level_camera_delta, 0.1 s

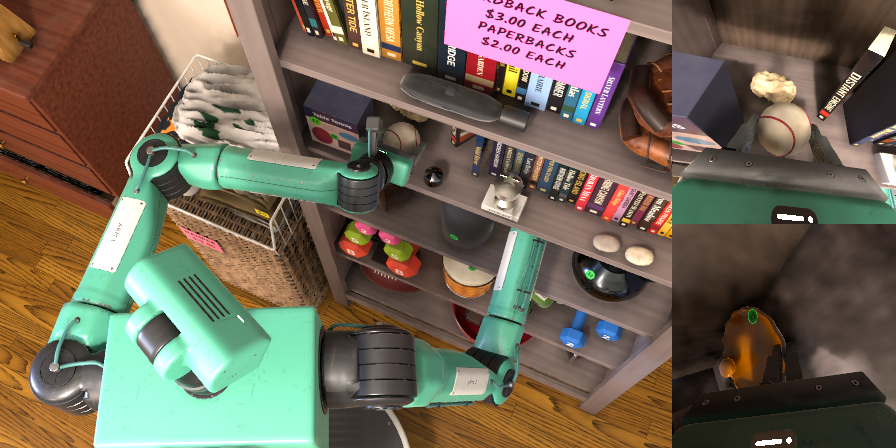R 247 1540 786, -10 73 67, 51 62 -60, 6. L -8 1207 711, 36 57 74, 90 1 -44, 71. Camera 2335, -10 91 41, 99 11 0

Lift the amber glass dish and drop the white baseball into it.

R499499500501500501494 L500500500500500500490
